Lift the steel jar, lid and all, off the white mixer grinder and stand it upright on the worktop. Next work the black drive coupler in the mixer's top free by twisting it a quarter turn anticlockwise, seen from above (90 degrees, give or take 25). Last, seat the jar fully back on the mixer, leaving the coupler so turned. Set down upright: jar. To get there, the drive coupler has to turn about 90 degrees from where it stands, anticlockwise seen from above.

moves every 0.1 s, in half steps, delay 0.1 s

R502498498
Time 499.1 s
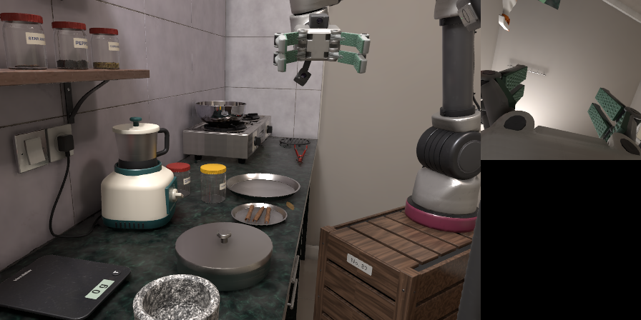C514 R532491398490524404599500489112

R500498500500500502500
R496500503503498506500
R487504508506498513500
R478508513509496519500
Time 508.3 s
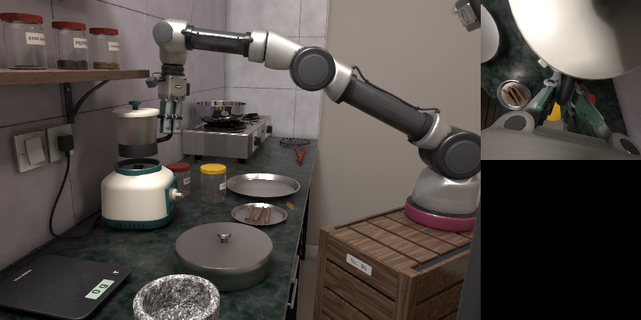C514 R452539512494600495444500583011

R511494494499502504500
R526494486499506504500
R549492475499514504500
R574494463498522502500
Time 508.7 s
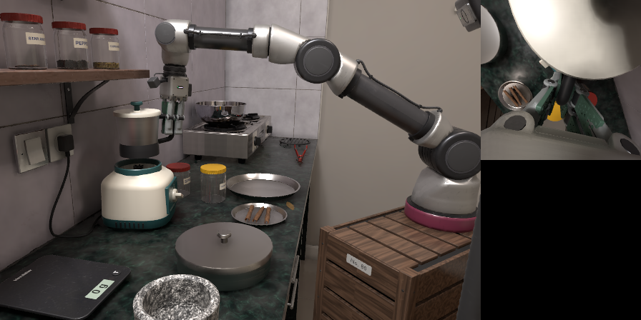C514 R454539510493600496446500584011

R592494454498524502500
R598494450498526502500
R600496451498528500500
R600498449498528500500
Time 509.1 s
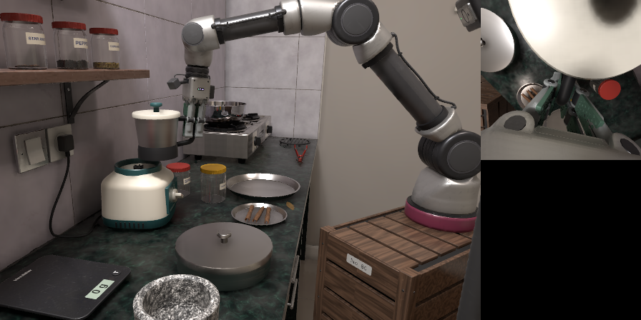C514 R472540501491600497462499593011

R600498449498528500500
R600500449498528500500
R594512452498526500500
R587534457498524500500
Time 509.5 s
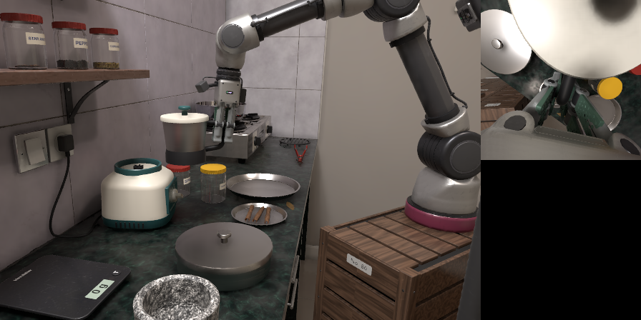C514 R493541490491600499484500599011

R570560466498518500500
R545582477498512502500
R523594489
R509600495500502502500
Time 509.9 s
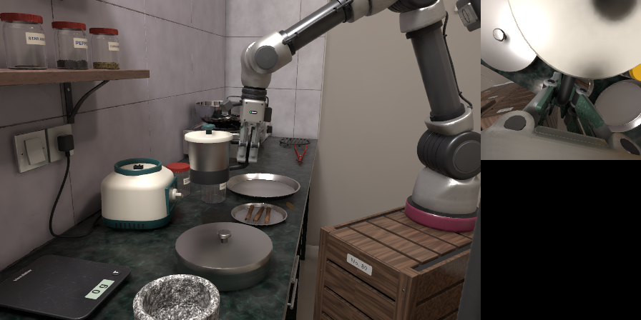C514 R507554483491600499498500600011

R502598498
R500592500
R502576500
R502552500
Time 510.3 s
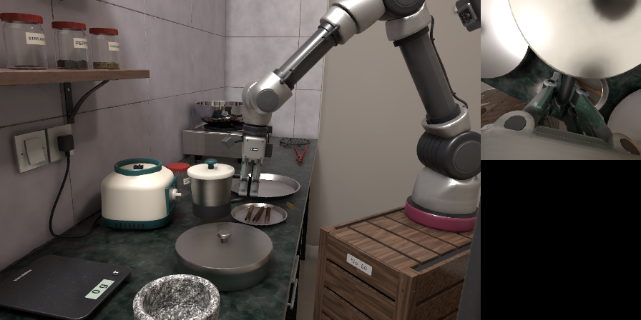C514 R508577482491600500499500600011

R502532500
R502522500
R502514500
hold
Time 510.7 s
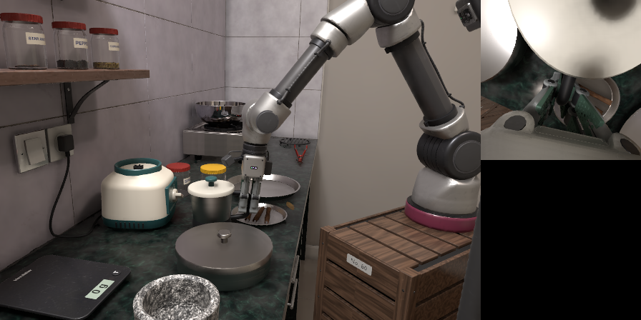C514 R508587482491600500499500600011

hold
R502500500500500498534
hold
hold
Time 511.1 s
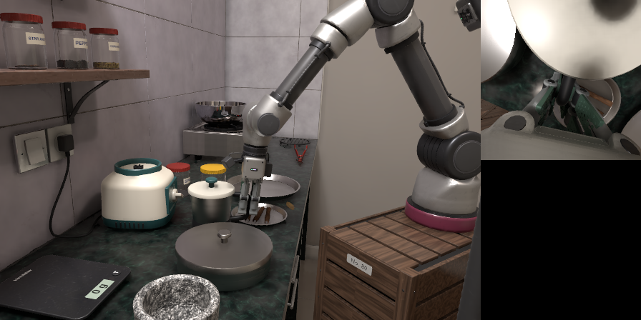C514 R508588482491600500499500600011

hold
hold
hold
hold
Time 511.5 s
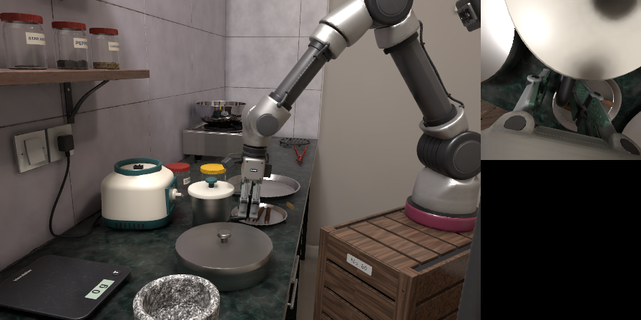C514 R508588482491600500499500600046

hold
R506476499501500504500
R510450499501500508500
R514422500500500512500
R514404500500500514500
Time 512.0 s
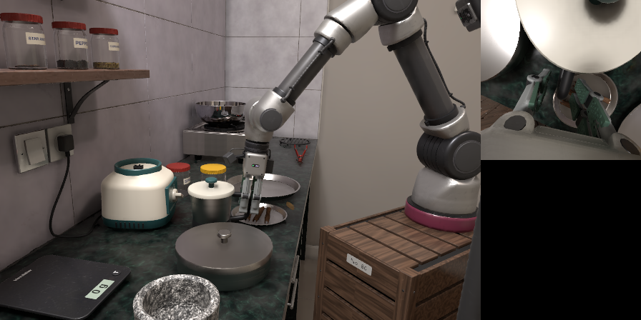C514 R509583482488599500499500600046

R512394500500502516500
R500394502501504518500
R473406506503512520500
R439424509503520520500
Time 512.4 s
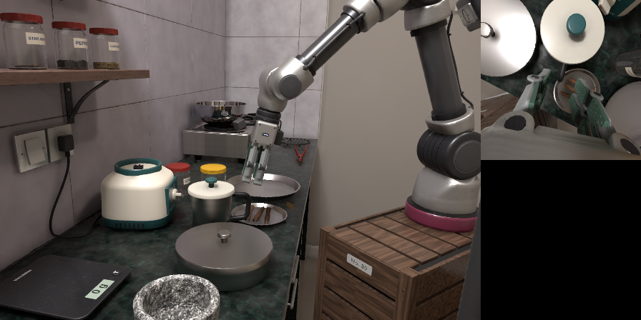C514 R510562482476597500500500600046

R413448513505526518500
R399468514504530516500
R393478513504530516500
R393484513504528516500
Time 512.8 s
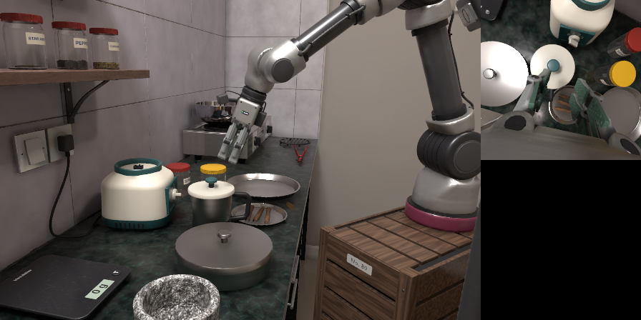C514 R493549485464593509519498598046

R391488514506528515500
R391490516506528513500
R393494515504528514500
R391496516504528514500
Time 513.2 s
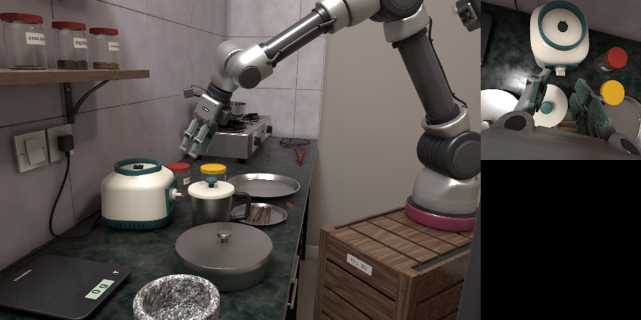C514 R469547489459589520539497592046

R391498514504526514500
R395500515504526512500
R409500513503522510500
R429502510503518508500
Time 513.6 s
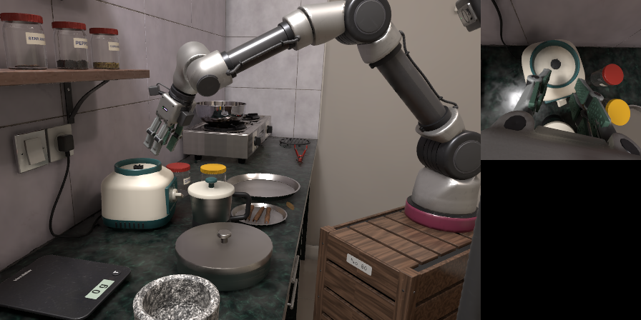C514 R446546492457585531557499582046

R460500506503510506500
hold
hold
hold
